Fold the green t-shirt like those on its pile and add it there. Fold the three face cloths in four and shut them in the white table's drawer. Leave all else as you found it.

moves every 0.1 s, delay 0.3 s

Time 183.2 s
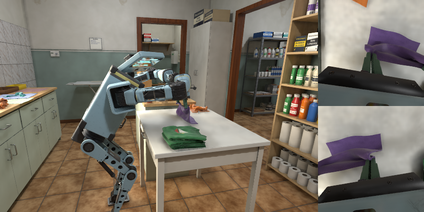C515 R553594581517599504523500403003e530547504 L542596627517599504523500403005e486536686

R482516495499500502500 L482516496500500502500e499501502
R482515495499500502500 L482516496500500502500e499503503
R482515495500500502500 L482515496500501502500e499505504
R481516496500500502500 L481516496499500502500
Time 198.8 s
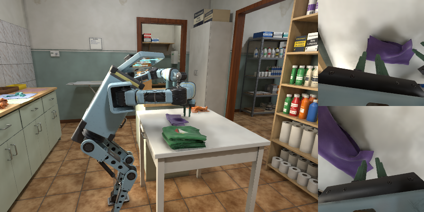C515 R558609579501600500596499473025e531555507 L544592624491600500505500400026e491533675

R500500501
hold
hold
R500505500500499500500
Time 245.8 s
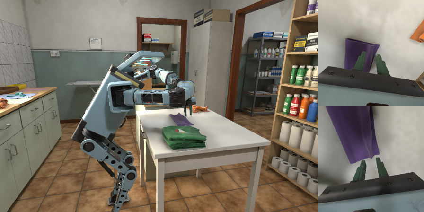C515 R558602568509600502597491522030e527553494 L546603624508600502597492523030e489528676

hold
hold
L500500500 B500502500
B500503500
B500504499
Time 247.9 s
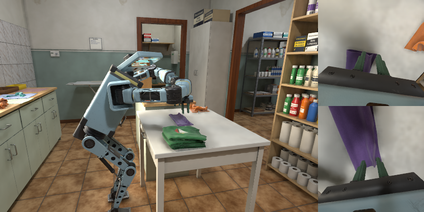C515 R554602580508600501597492521030e523553507 L543603636508600502597492522030e487528689

B500508499
B500506499
B500505499
B500505500
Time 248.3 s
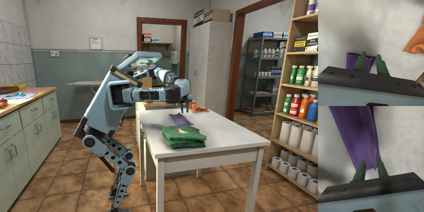C515 R553602583508600501597492521030e522553510 L542603640508600502597492522030e486528693

B500504500
B500503500
hold
hold
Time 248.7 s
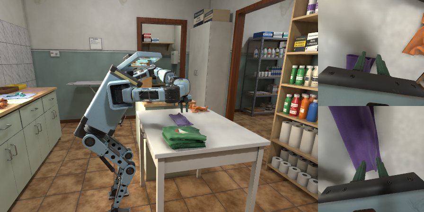C515 R553602585508600501597492521030e521553512 L542603641508600502597492521030e486528695

hold
hold
hold
hold
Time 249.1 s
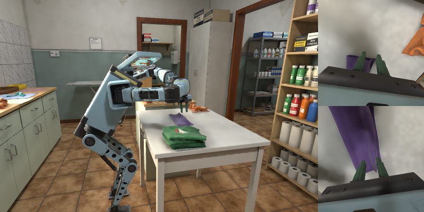C515 R553602585508600501597492521030e521553513 L542603642508600502597492521030e486528695

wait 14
R500499502500498500497 L503497503500497500497
R500497505500496500500 L506495506499493499500
R499495508499494500500 L510492509499488499500
R499493509499493500500 L512491512499485499500
R500493509500492500500 L513491512498484498500
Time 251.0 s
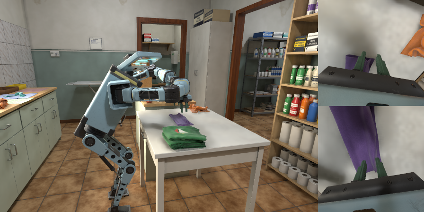C515 R553601586508600502597492524027e522552513 L543602643509600502596491526027e485528695

R500494509500492499500 L514492512498484498500
R499494509499492499500 L514493511499484498500
R500494508499491500500 L514495510499484499500
R500494507500491500500 L514496508498484499500
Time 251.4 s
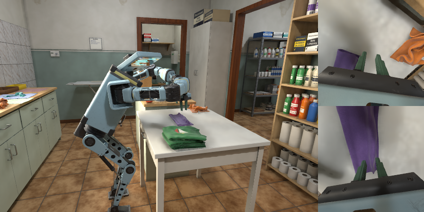C515 R553598590508600502593491535027e523551517 L549598648511599501587490549027e485527696

R500495507500492500500 L514497507499484498500
R500495506499492500500 L514497506499484498500
R500495505499492500500 L515498505498484498500
R501495504499492499500 L515499504498485497500
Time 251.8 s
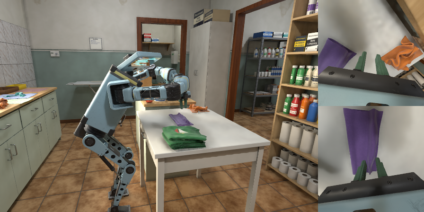C515 R553596594508600502588492547027e524550520 L555596652512599503572490569027e486528694

R501496504499491499500 L515500502498485497500
R501496503499491499500 L515501501497485496500e503500492
R501496503499491499500 L515503501496485496500
R501496503499491499500 L515504502496485496500
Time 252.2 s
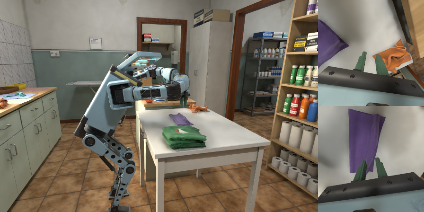C515 R553594596509600502581492558027e524549522 L562596654515599503553490584027e488529691

R501496503499491499500 L515506502497485496500
R501496503499491498500e500494502 L515506501497484496500
R501496502499491498500 L515506501497484495500
R501496502499491499500 L515508501497485495500
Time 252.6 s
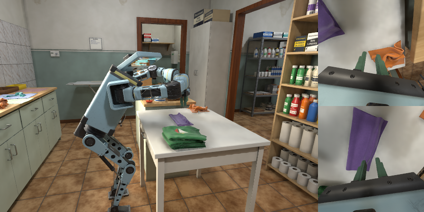C515 R553592597510599501572492569027e524548524 L568598654520598502531492595027e489531688

R502497502498492499500 L515510500496485496500
R502497501498492499500 L515511500496485496500
R502498501499492499500 L515511500497486496500
R502498501500493499500 L512510500498488497500
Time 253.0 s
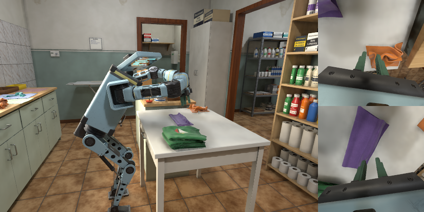C515 R554590598512599501562492578027e524547525 L575601654526597502507496600027e491534685

R501499500500495499500 L508507500498491497500
R500499500 L504504500
R500499500500499500500
hold
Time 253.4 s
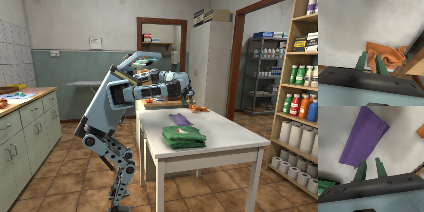C515 R555590598514599501553492584027e524546525 L580605654530595504488500599027e493538681

hold
L500504501500500502500
L500510503500501505500
L501516504499502507500
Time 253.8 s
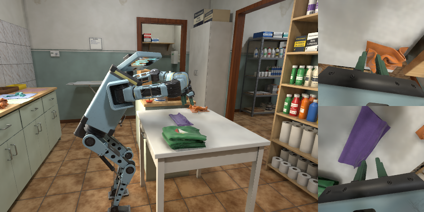C515 R555589598514599501552492585027e524546525 L581606654531595504488500599027e493539681

L502520504499502509500
L503521503500502507500
L505520501500501504500
L506516502
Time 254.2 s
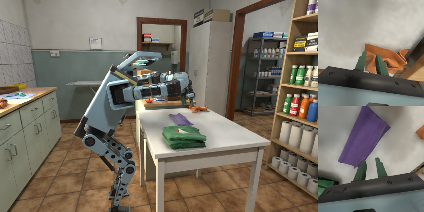C515 R555589598514599501552492585027e524546525 L581612656521598502490500599027e496547676

L505512501
L503506501
hold
hold
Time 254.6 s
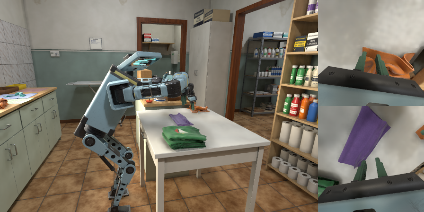C515 R555589598514599501552492585027e524546525 L583620657517599502491500600027e498557667

hold
hold
L501502500
L501504500
L500504500
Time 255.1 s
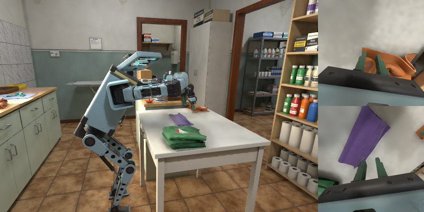C515 R555589598514599501552492585027e524546525 L583620657517598502491500600027e498558666

L501503500
L501503500
L500504499
L501504501
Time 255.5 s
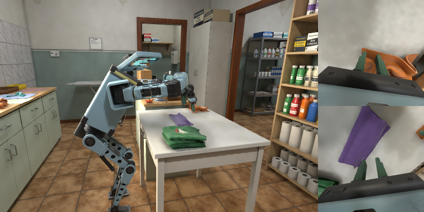C515 R555589598514599501552492585027e524546525 L584621657517598502491500600027e498560664

L500504500
L500504499
L500505500
hold
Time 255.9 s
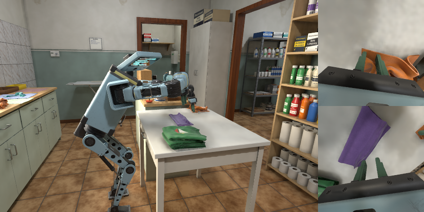C515 R554589598514599501552492585027e524546525 L584622657518598502491500600027e497562661

hold
L500504500500500501497
hold
L500504500500500500497
hold
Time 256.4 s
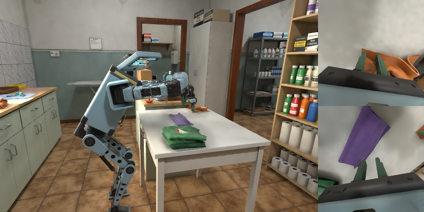C515 R554589598514599501552492585027e524546525 L584622657518598502491500600027e497563661

L500504500500500500497
hold
L499504500500500501497
hold
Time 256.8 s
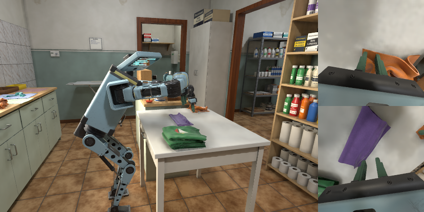C515 R554589598514599501552492585027e524546525 L584622657518598502491500600021e497563661

L500505500500500500497
hold
L499504500500500501497
hold
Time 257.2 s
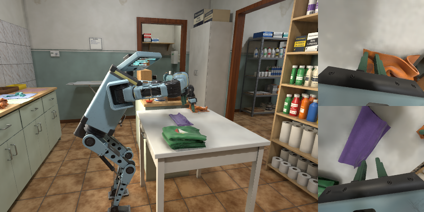C515 R554589598514599501552492585027e524546525 L584622657518598502491500600016e497563660

L499505500500500501497
hold
L500504500500500500497
hold
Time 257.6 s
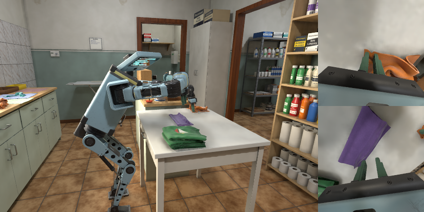C515 R554589598514599501552492585027e524546525 L584622657518598502491500600011e497563660

L499505500500500501497
hold
L499504500
hold
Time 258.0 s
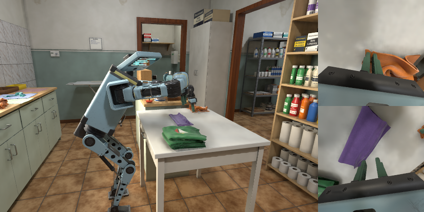C515 R554589598514599501552492585027e524546525 L584622657518598502491500600005e497563660

hold
L499505500500500500507
hold
L499504500
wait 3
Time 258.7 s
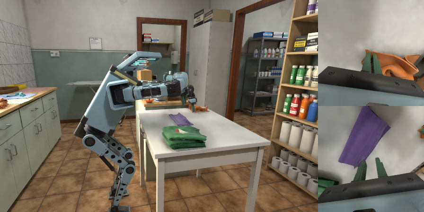C515 R554589598514599501552492585027e524546525 L584622657518598502491499600005e497563661

hold
hold
hold
hold
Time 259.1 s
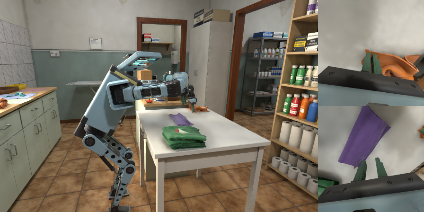C515 R554589598514599501552492585027e524546525 L584622657518598502491500600005e498561663

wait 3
L496497500499500501492
L491494499
L485494500499501502500
L481495499
L478496499500501502500
L477498499
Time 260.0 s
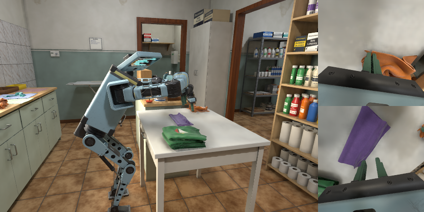C515 R555589598514599501552492585027e524546525 L580621657517599501491500600003e497554674

L476499500499501502500
L475499500499501503500
L474499499
L473500499500500502500
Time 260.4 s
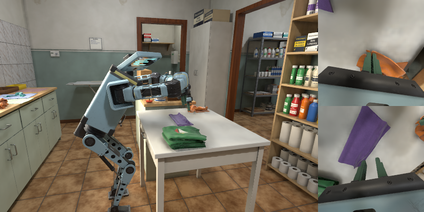C515 R555589598514599501552492585027e524546525 L570620656515599501493500600003e494545686

L472500500500501503500
L471500499
L470500499499501502500
L470500499500501503500e490485511
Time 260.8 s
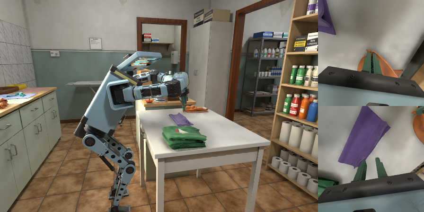C515 R555589598514599501552492585027e524546525 L558619656511599501494500600003e490539694

L475500499e492488508
L481500500e493492508
L490501500499500501500
hold
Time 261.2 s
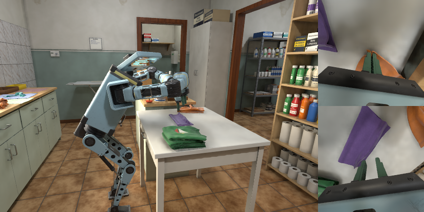C515 R554589598514599501552492585027e524546525 L546619656509600501495500600003e485533700

hold
hold
R503501505499498499500 L493499499
R506501511498495499500 L486499498500501501500
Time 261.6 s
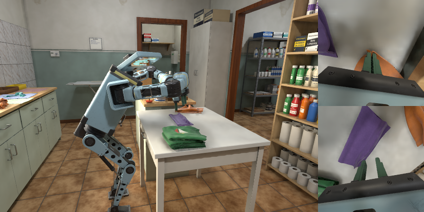C515 R555589598514599501552492585027e524546525 L543619656508600500495501600003e484532701

R508502517497491499500 L479499497500501502500
R511503521497489498500 L474499496501502503500e493500512
R511505523497489498500 L473498496e493501513
R510505524497489498500 L474498496500501502500
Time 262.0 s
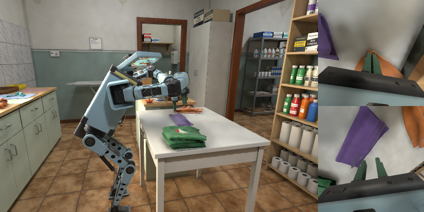C515 R557590602515599499545494589027e525546530 L538619655507600500495500600003e483530703

R508505524497489498500 L476499496500502502500
R507506523498491499500 L477500496500502502500
R506508524499492499500 L479500496500502502500
R505509524499493499500 L480500496500502502500
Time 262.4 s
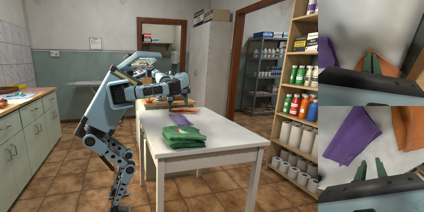C515 R561592613518598497529497596027e526546542 L526618653504600501498499600003e480529707

R505510524499493498500 L481501496e496501506
R504511525499493498500 L482500496500502501500e497508509
R503512525499493499500 L483500496500502502500e497505508
R503512524500493499500 L485500497500502502500
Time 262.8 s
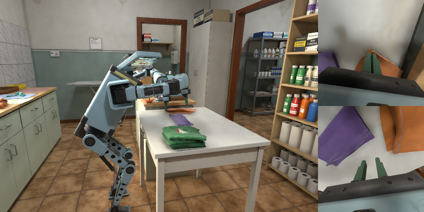C515 R564596623519598498518499598027e525549553 L517618651502600501501499600003e478528709

R502511519500495499500 L488501497
R500507514500496499500 L492500498
R500503508 L496500499
hold
